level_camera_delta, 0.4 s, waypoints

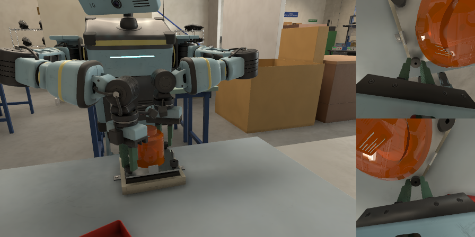R -140 327 588, 0 100 0, 79 0 -61, 24. L -49 328 744, 0 100 0, -98 0 20, 25. Base. Camera 404, 0 31 95, 100 1 0

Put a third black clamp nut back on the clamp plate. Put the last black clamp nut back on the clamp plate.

R499503500500607500476 L500501500500607502476 B501500500
